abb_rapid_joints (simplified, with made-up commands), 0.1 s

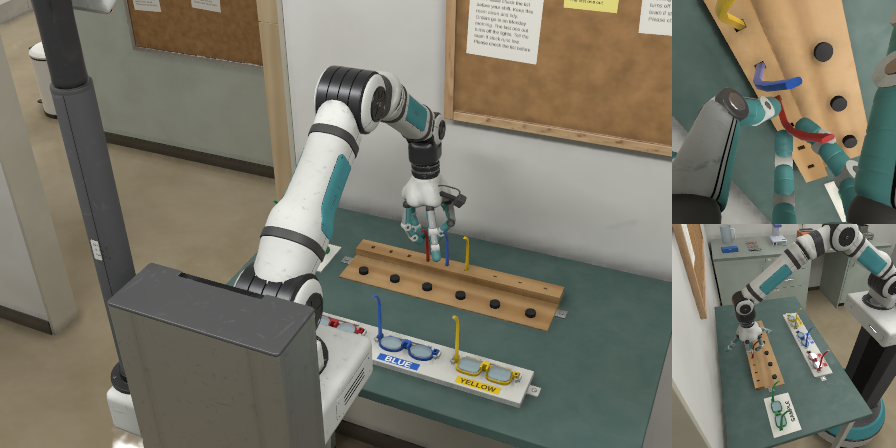R joints -1 47 80 -5 57 -99, 670 -7 91, -9 -7 -99, -22 98 -5, 21, tips 0 -18 146, 111 -36 131, 11 15 147, -11 15 146, -108 -35 133. Torso joints 731. Base. Camera -775 -559 1146, 74 40 -55, 44 -89 -5
MoveAbsJ [-0.9,47.2,80.5,-4.8,57.2,-98.6], v10, fine, tool0;
g_MoveTo 21.3;
Set_thumb [0.0,-18.5,146.3];
Set_index [111.2,-36.1,130.8];
Set_middle [11.4,15.2,146.7];
Set_ring [-11.1,14.7,146.3];
Set_little [-108.5,-35.2,133.2];
Set_torso [730.9];
Set_base [0.0,0.0,0.0];

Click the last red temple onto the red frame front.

MoveAbsJ [-0.9,47.3,80.4,-4.8,57.3,-98.6], v10, fine, tool0;
g_MoveTo 17.7;
Set_thumb [0.0,-16.0,146.3];
Set_index [112.8,-37.0,129.1];
Set_middle [9.4,12.7,146.7];
Set_ring [-9.1,12.7,146.3];
Set_little [-112.4,-36.4,129.3];
